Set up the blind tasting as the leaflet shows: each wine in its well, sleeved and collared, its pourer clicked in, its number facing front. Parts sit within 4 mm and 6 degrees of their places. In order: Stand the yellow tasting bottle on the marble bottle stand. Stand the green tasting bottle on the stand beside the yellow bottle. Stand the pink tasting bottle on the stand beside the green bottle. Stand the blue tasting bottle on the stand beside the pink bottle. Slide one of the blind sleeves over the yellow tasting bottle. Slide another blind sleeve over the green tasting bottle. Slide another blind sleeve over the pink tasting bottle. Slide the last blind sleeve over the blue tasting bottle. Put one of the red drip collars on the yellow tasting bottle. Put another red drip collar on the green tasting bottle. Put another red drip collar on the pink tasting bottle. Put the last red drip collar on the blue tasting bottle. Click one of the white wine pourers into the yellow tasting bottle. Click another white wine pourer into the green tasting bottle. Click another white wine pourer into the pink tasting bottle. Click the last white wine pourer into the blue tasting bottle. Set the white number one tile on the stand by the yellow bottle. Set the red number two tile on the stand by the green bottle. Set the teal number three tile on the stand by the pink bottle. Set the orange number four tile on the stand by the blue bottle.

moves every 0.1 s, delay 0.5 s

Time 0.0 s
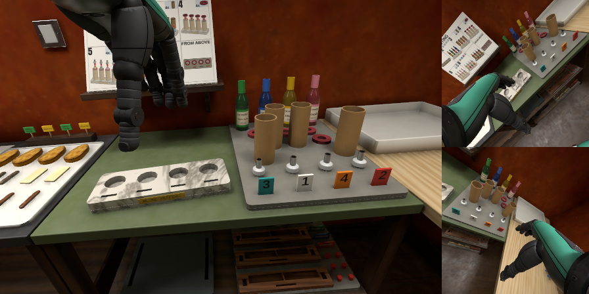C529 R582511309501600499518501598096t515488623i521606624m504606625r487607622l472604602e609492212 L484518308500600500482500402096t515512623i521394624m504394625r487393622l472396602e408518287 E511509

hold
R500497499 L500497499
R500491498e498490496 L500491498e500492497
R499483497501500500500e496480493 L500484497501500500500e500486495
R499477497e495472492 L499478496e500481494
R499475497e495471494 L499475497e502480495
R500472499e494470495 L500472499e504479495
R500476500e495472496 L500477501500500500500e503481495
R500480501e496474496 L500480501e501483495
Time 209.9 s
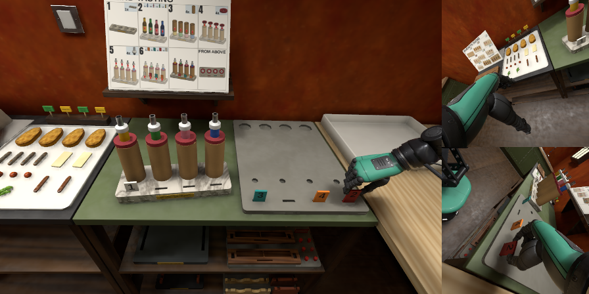C540 R600618354499598518400500497017t515524624i516568625m506544571r490540563l479539557e622538273 L380574288500600500536500407096t515512623i521394624m504394625r487393622l472396602e383533179 E478533

R446481501503499499500
R444484501504499500500m500500497l500501498
R444488500506498500500
R444491500507498499500i503480494m500501498r500501499l500501498
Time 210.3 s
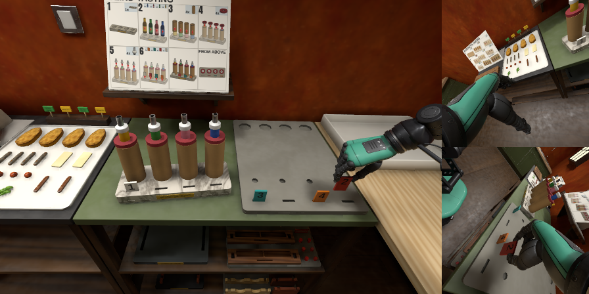C539 R586604354500598519400500497016t515524624i515569626m506544567r490540560l479539555e623536270 L380574288500600500536500407096t515512623i521394624m504394625r487393622l472396602e383533179 E478533

R444493500507498498500
R443495500507497499500
R442497500507497499500i502480494r499501499
R443498500507498499500
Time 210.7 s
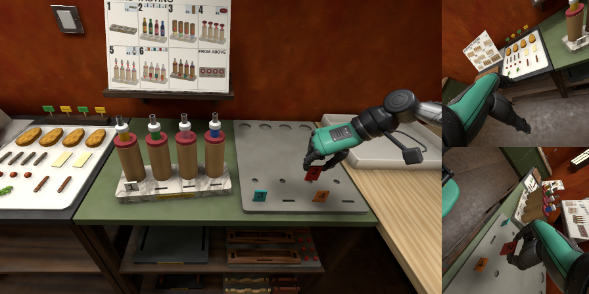C540 R563597355501597524400502495016t515525624i515569626m506544564r490541558l479541552e622536272 L380574288500600500536500407096t515512623i521394624m504394625r487393622l472396602e383533179 E478533

R443498499507498499500e480504532
R443499499507498498500e476501534
R443499500508498498500e471503535
R443502500507497499500e467507534
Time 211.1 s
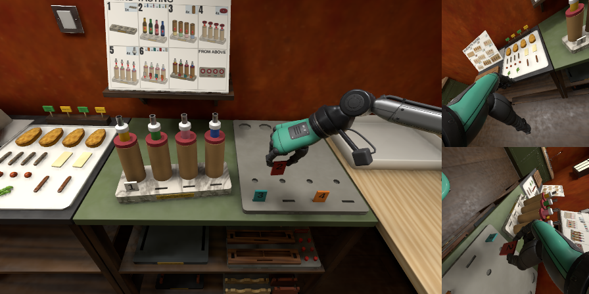C540 R539594355502594534400505492017t515525624i516569626m506545563r490541557l478541551e619538281 L380574288500600500536500407096t515512623i521394624m504394625r487393622l472396602e383533179 E478533

R443503501507497499500e463506533
R444507500506498499500e458504532
R445511500506499499500e455507529
R446515501505499499500
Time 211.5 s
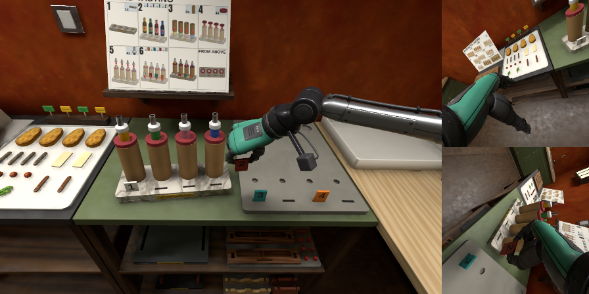C540 R514594356504590543401509490017t515524624i515569625m506545563r490542556l478542551e610539295 L380574288500600500536500407096t515512623i521394624m504394625r487393622l472396602e383533179 E478533

R448519501503499499500
R451525501
R455528501502500500500
R468529501
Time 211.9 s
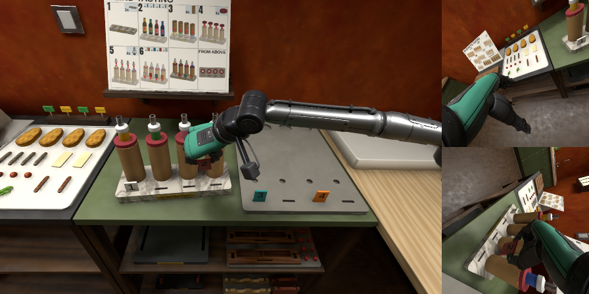C540 R490596356504586552402512488017t515524624i515569625m506545563r490542556l478542551e594542310 L380575288500600500536500407096t515512623i521394624m504394625r487393622l472396602e383533179 E478533

R482525501
R494515501
hold
hold
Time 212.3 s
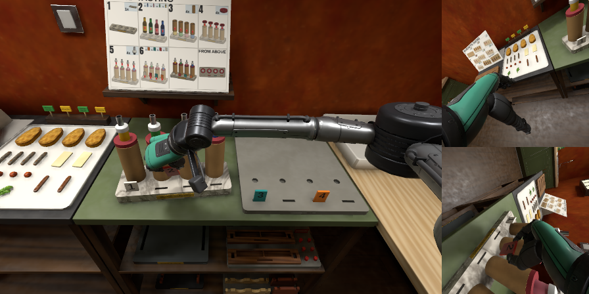C540 R468604356505584555402514487017t515524624i515569625m506545563r490542556l478542551e573547319 L380574288500600500536500407096t515512623i521394624m504394625r487393622l472396602e383533179 E478533

hold
hold
hold
hold
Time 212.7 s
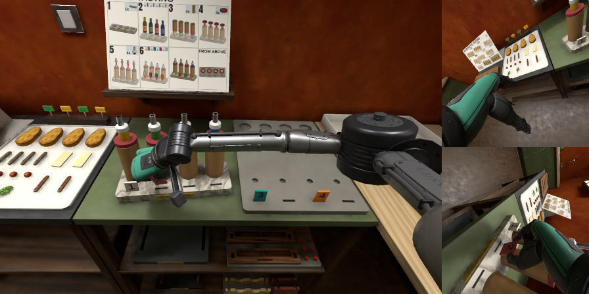C540 R460612356505583556402514488017t515524624i515569625m506545563r490542556l478542551e563552320 L380574288500600500536500407096t515512623i521394624m504394625r487393622l472396602e383533179 E478533

R501501500
hold
hold
hold
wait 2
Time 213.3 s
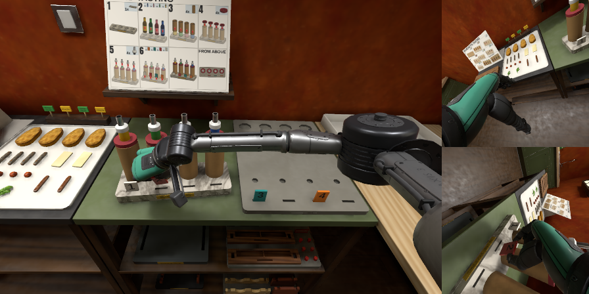C540 R460612357504583556402514487017t515524624i515569625m506545563r490542556l478542551e564552320 L380574288500600500536500407096t515512623i521394624m504394625r487393622l472396602e383533179 E478533

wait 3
R499501499500499500500
R499502498
R499504496500499500500
R499504495
R499504496
R500503497
R500503497
R499503497
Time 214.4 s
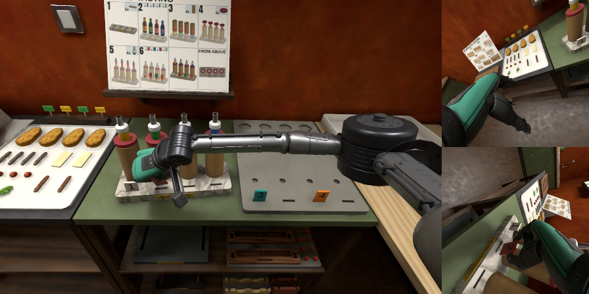C540 R460613356504583556402514487017t515524624i515569625m506545563r490542556l478542551e563553320 L380574288500600500536500407096t515512623i521394624m504394625r487393622l472396602e383533179 E478533

R498502500
R497501504
R499502508499500503500
R501503509499500505500
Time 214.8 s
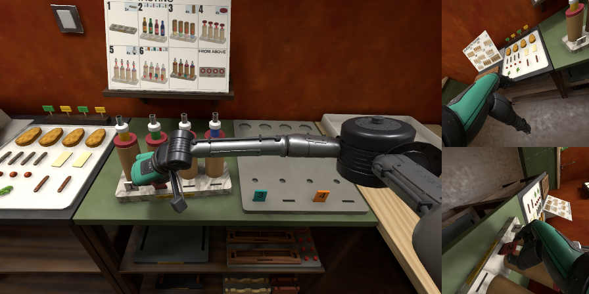C540 R460615355504583556402514486017t515524624i515569625m506545563r490542556l478542551e563554320 L380574288500600500536500407096t515512623i521394624m504394625r487393622l472396602e383533179 E478533

R502504507499500504500
hold
hold
hold
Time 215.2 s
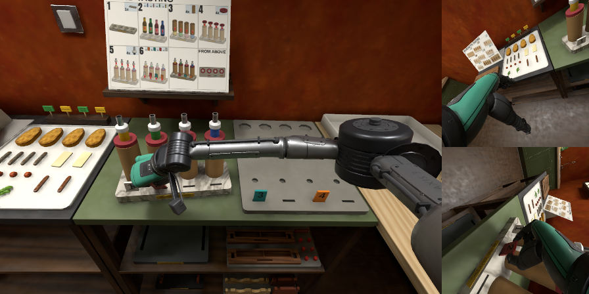C540 R459616355504583556402514486017t515524624i515568625m506545563r490542556l478542551e562554320 L380574288500600500536500407096t515512623i521394624m504394625r487393622l472396602e383533179 E478533

hold
R502503503500500504500e505500499
R504506505500500507500
R504508504500499506500
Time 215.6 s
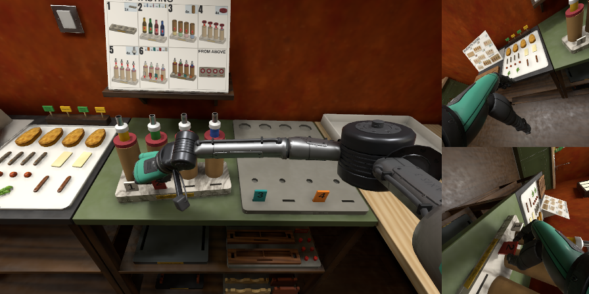C540 R459617357500583555401509486017t515524624i515568625m506545563r490542556l478542551e564555319 L380574288500600500536500407096t515512623i521394624m504394625r487393622l472396602e383533179 E478533

R502507503
R501504502500500502500
hold
R500500500
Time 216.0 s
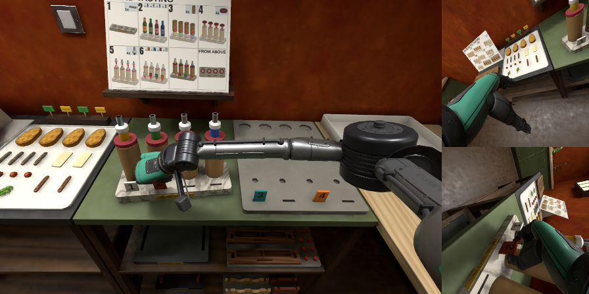C540 R460618358497584555401506486017t515524624i515568625m506545563r490542556l478542551e565555319 L380574288500600500536500407096t515512623i521394624m504394625r487393622l472396602e383533179 E478533

hold
Rt501515496i502486496r500501500
Rt500505499i500495499
R500499500t500499500i500501500r500499500
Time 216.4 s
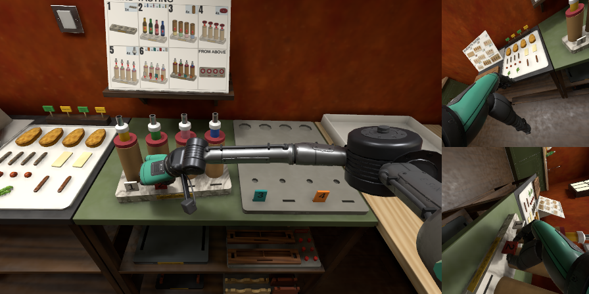C539 R461620359493583555401501486017t516524624i515568625m506545563r490542556l478542551e567557318 L380574288500600500536500407096t515512623i521394624m504394625r487393622l472396602e383533179 E478533

Rt500499500i500501500r500499500
R500498500t500498500i500502500
R500491500t500498500i500502500
R501482500t500495500i500505500m500500502r500500501l500499501
R508478497t500492500i500508500m500499506r500498503
R517477494t500494500r500499506l500499504
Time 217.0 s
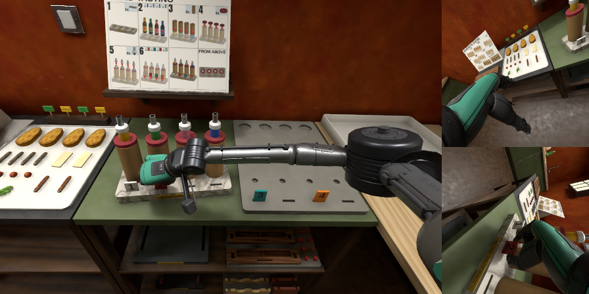C540 R461620359493583555401501486019t515523624i515569626m506545563r490542556l478542551e567557318 L380574288500600500536500407096t515512623i521394624m504394625r487393622l472396602e383533179 E478533

R529473490498500499500m500500506
R539470488497501499500m500500506r500500503l501499506
R547473489495502500500m500500505r500500502
R551480492492502500500r500500502l501499504
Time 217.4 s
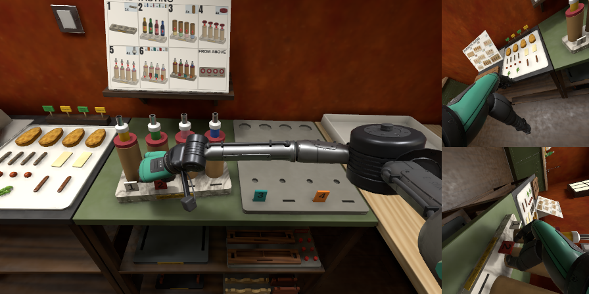C540 R461616359493583555401501486023t515520625i515573626m506545563r490542556l478541551e568555318 L380574288500600500536500407096t515512623i521394624m504394625r487393622l472396602e383533179 E478533

R554487496489503499500r500500502
R555493500487504499500m500500501r500500502
R556497502484505499500r500500502
R556500502483505499500
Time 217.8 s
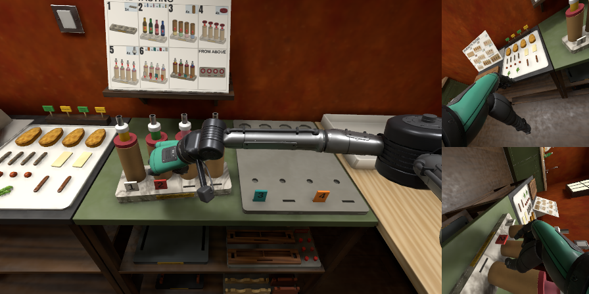C540 R472605355493584553401501486032t515514624i515579626m506544571r490540562l478540555e580550316 L380574288500600500536500407096t515512623i521394624m504394625r487393622l472396602e383533179 E478533

R556505503485504499500
R555511504488503499500
R552519503492502499500
R547525503496501499500
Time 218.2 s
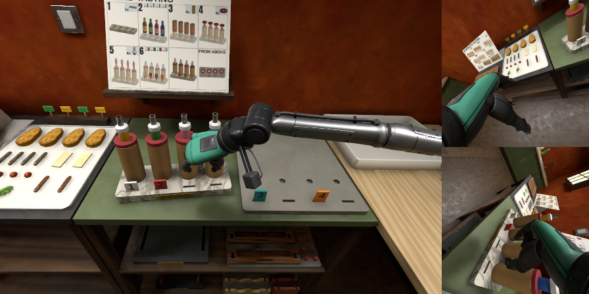C540 R495599353496591541400500491032t515514624i515579626m506544574r490540565l479539559e598544306 L380574288500600500536500407096t515512623i521394624m504394625r487393622l472396602e383533179 E478533

R533526502498501499500
R518522501
R508514501
hold
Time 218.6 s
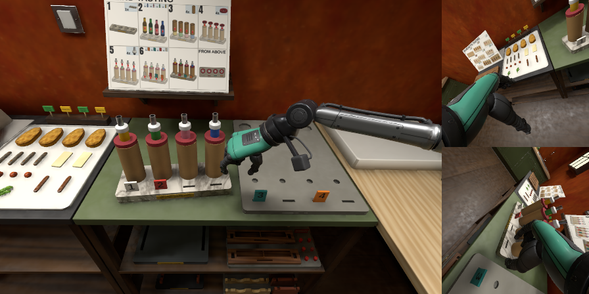C540 R518601353498598522400499496032t515514624i515579626m506544574r490540566l479539559e609542296 L380574288500600500536500407096t515512623i521394624m504394625r487393622l472396602e383533179 E478533

R501501500
hold
hold
hold
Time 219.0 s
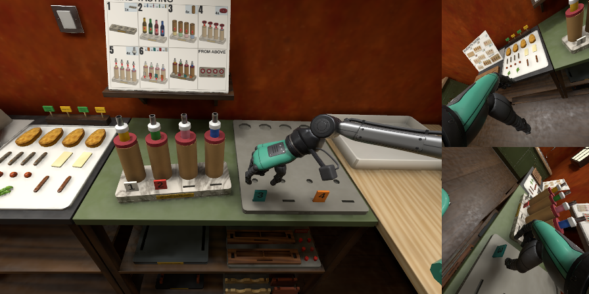C540 R532612353499598518400499498032t515514624i515579626m506544574r490540566l479539559e613542290 L380574288500600500536500407096t515512623i521394624m504394625r487393622l472396602e383533179 E478533

R499508499
R498516498
R499520498
R500518499
R500511500
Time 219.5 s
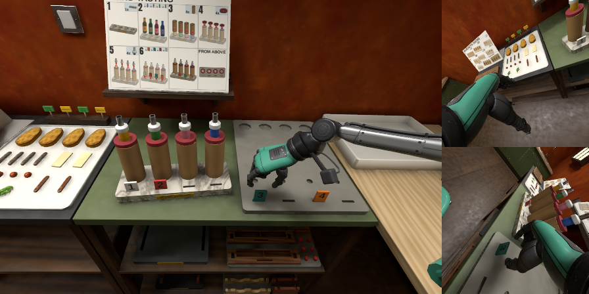C540 R533613353499598518400500498032t515514624i515579626m506544574r490540566l479539559e613542290 L380574288500600500536500407096t515512623i521394624m504394625r487393622l472396602e383533179 E478533

hold
hold
hold
hold
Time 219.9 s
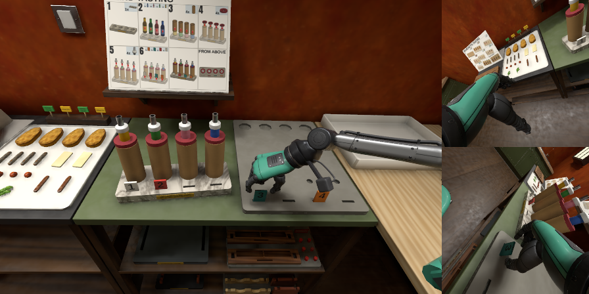C540 R533620353499598518400500498032t515514624i515579626m506544574r490540566l479539559e613544291 L380574288500600500536500407096t515512623i521394624m504394625r487393622l472396602e383533179 E478533

R500499500t500503500i500497500
Rt500509500i500491500
R500498500t500512500i500488500
Rt500511500i500492500
Rt500505499i501494499m500500499
R500498500t501510497i502487496m500500497r500500497l500501498
R500490500t501517495i503480494l501500497
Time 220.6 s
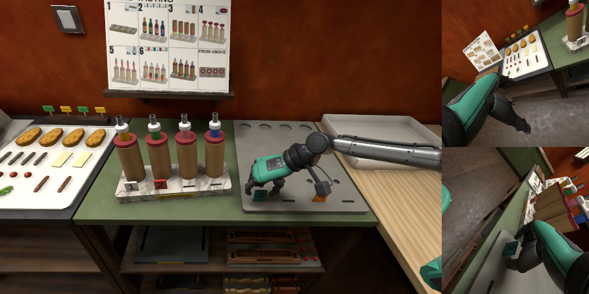C540 R533622353499598518400500498031t515515625i515579626m506544574r490540566l479539559e612545291 L380574288500600500536500407096t515512623i521394624m504394625r487393622l472396602e383533179 E478533

R496480500t501519495m500500497r500500497l501500497
R483472501t501520495i502482495m500500497r500500497l501500498e497492506
R468467503501499500500t502520495m500500497r500500497l500500498e490495514
R457469505504499499500m500500497l500500498e483500521
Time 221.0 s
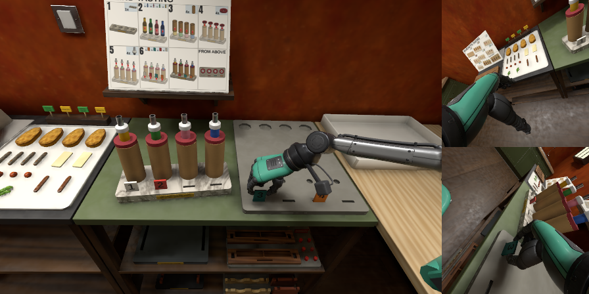C540 R533621353499598518400500498018t515524625i515571626m506544574r490540566l479539559e612544291 L380574288500600500536500407096t515512623i521394624m504394625r487393622l472396602e383533179 E478533

R453478504506498498500m500500497r500500497l500500498e479502524
R458486503510497497500e481500521
R467491502513496497500m500500497r500501497l500501498
R477495500515495496500
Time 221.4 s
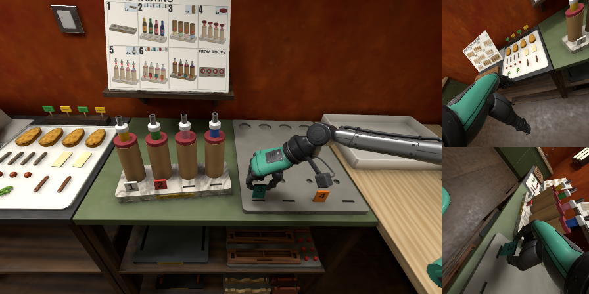C540 R530614353499598518400500498017t515524624i516568625m506544570r490540562l479539556e612543292 L380574288500600500536500407096t515512623i521394624m504394625r487393622l472396602e382533179 E478533

R481498500516494496500
R471501501515495497500m500501498r500501499l500501499
R459504503513496497500
R452512505509497498500
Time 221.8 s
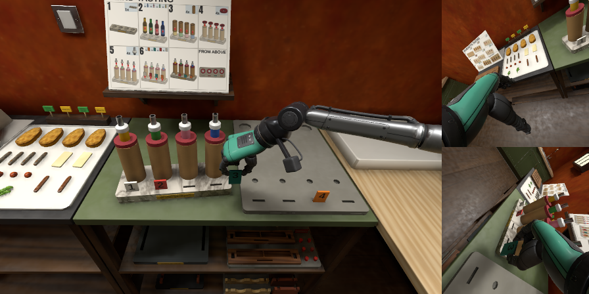C540 R512604355502596527400503495017t515524624i515568625m507544567r490540559l479539554e605543301 L380575288500600500536500407096t515512623i521394624m504394625r487393622l472396602e383533179 E478533

R453520505505498499500r499501499l500501499
R465524504e468511516
R480523502501500500500
R493514501
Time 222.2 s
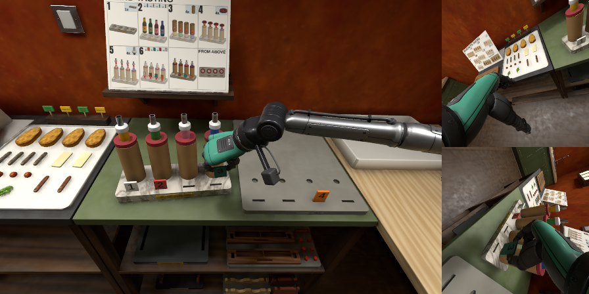C539 R501602357504588547401510489017t515524624i515568625m507544564r490541557l478541552e599543306 L380574288500600500536500407096t515512623i521394624m504394625r487393622l472396602e382533179 E478533

R499505499
hold
hold
hold
